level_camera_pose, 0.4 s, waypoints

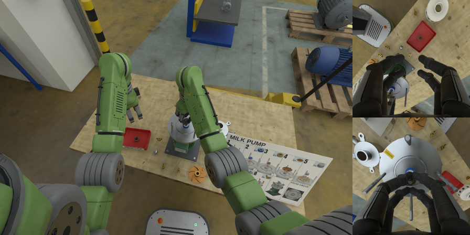R 45 650 432, 0 100 0, -88 0 -48, 0, tips 19 -3 146, 18 8 148, -18 2 146, -18 -9 148. L -185 586 413, 0 100 0, -48 0 88, 27, tips 18 22 147, 18 -22 147, -18 -22 147, -18 22 147. Base. Head 6 56. Camera 1651, 0 83 56, 100 0 0
R511662358500600500412500452000t500500500i500500500m500500500r500500500 L454646353500600500452500588027t500500500i500500500m500500500r500500500 B500500500 E500500

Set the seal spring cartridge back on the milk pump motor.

Rt499501498i500493497m500498499r500506497 Lm500500499r500499500
